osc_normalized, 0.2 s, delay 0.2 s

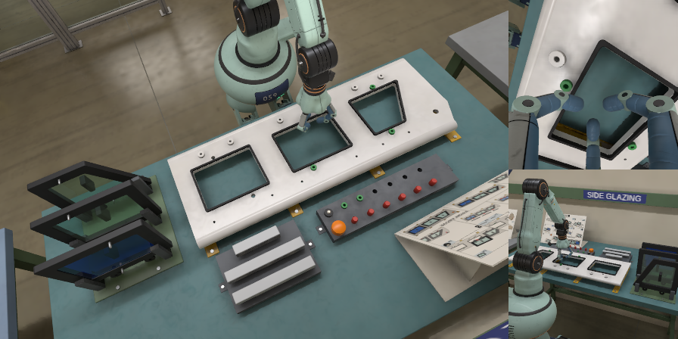R 331 -4 82, 0 0 -100, 100 -3 0, 28, tips 0 -22 132, 19 11 133, -19 11 133. Base. Camera 809 -329 866, -46 11 -88, 43 90 -11

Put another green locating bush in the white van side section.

[0.286, 0.008, -0.004, 0.000, 0.000, 0.000, 0.59, 0.000, 0.000, 0.000, 0.000, 0.000, 0.000, 0.000, 0.000, 0.000, 0.000, 0.000, 0.000]
